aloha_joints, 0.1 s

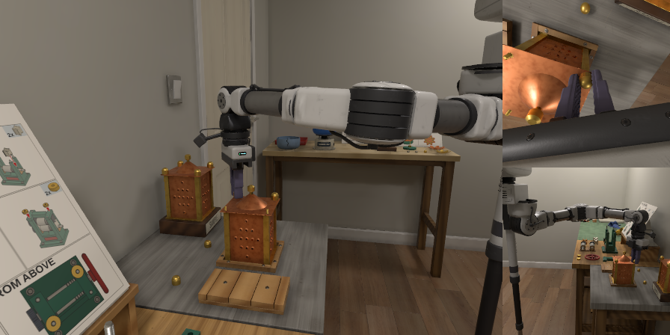R joints -51 94 88 92 -94 -92 106, 787 41 942, 0 0 -100, 53 -84 0, 16. Torso joints 642. Base. Camera 557 794 1188, 24 -94 -23, -97 -24 -2
[-0.882, 1.647, 1.534, 1.608, -1.648, -1.605, 1.848, 0.15, 0.642, 0.000, 0.000, 0.000]

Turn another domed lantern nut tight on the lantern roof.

[-0.882, 1.642, 1.523, 1.608, -1.643, -1.616, 2.362, 0.00, 0.639, 0.000, 0.000, 0.000]
